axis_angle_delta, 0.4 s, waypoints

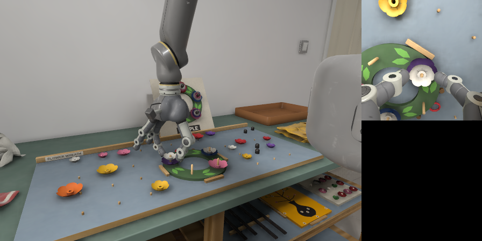R 575 17 65, 0 0 -100, 94 34 0, 41, tips 0 -33 176, 30 111 167, 0 31 178, -30 112 167. Base. Camera 79 352 327, 77 -58 -27, -60 -80 0

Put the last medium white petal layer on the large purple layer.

position: 0.0 0.0 -0.4; rotation: 0.23 -0.96 0.15 0.1; gripper: 2.6; thumb: 0.0 0.2 0.0; index: 0.0 0.0 0.0; middle: 0.0 -0.3 -0.1; ring: 0.0 0.0 0.0
base: 0.0 0.0 0.0
